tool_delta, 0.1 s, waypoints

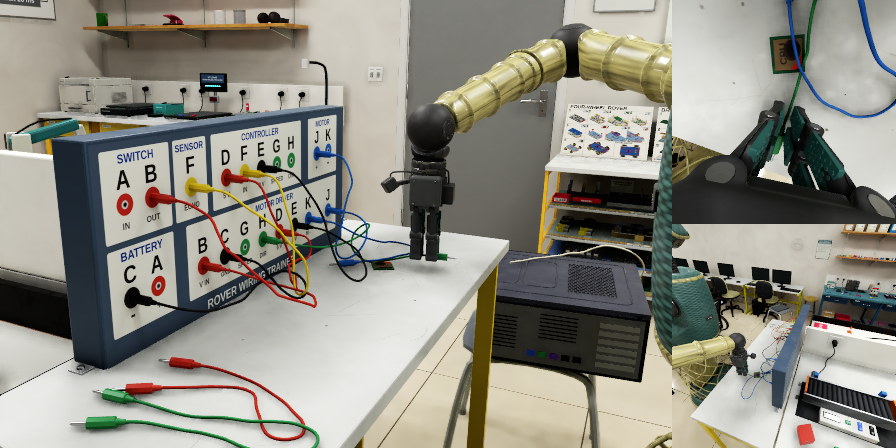R 172 347 1137, 0 100 0, 29 0 96, 12. Camera 1233, 0 25 97, 100 -1 0

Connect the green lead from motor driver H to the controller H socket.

R495498460500500509488
